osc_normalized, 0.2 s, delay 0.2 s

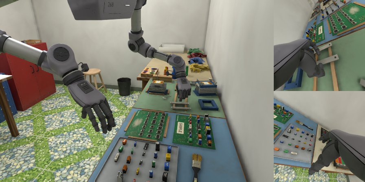R 219 -351 1000, 0 -1 -100, 100 0 0, 96, tips 15 -12 123, 26 105 124, 5 106 125, -16 106 122, -40 102 103. L 299 287 814, 2 -3 -100, -58 82 -4, 16, tips 16 -25 108, 23 -68 109, 5 -43 74, -11 -40 65, -27 -38 59. Base. Camera 590 -708 1316, -48 78 -40, 86 51 -2

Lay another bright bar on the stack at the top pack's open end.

[0.000, 0.000, 0.000, 0.000, 0.000, 0.000, -1.00, 0.000, 0.000, 0.000, 0.000, 0.000, 0.000, 0.000, 0.000, 0.000, 0.000, 0.000, 0.000, 0.000, 0.000, 0.000, 0.000, 0.000, 0.000, 0.000, 0.000, 0.000, 0.65, 0.000, 0.000, 0.000, 0.000, 0.000, 0.000, 0.000, 0.000, 0.000, 0.000, 0.000, 0.000, 0.000, 0.000, 0.000, 0.000, 0.000, 0.000]
